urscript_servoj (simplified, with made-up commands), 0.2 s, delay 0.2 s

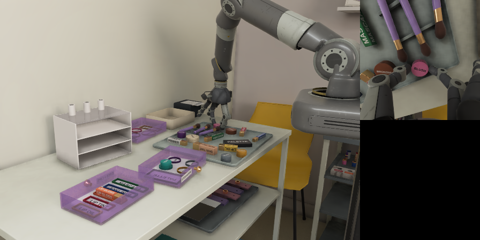R joints 13 58 -38 91 33 53 -47, 532 -382 30, 3 -2 -100, 79 -61 3, 43, tips 0 -35 176, 30 124 157, 0 32 178, -30 124 157. Torso joints 774. Base. Camera 91 1086 460, 38 -88 -26, -92 -40 1
servoj([0.2205, 1.0206, -0.6601, 1.5915, 0.5802, 0.9205, -0.8197])
rq_move(182)
set_thumb([0.000, -0.035, 0.176])
set_index([0.030, 0.124, 0.157])
set_middle([0.000, 0.032, 0.178])
set_ring([-0.030, 0.124, 0.157])
set_torso([0.774])
set_base([0.000, 0.000, 0.0000])

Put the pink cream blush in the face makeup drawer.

servoj([0.2182, 1.0067, -0.6631, 1.5961, 0.5683, 0.9269, -0.8256])
rq_move(214)
set_thumb([0.000, -0.026, 0.174])
set_index([0.030, 0.118, 0.163])
set_middle([0.000, 0.020, 0.175])
set_ring([-0.030, 0.118, 0.163])
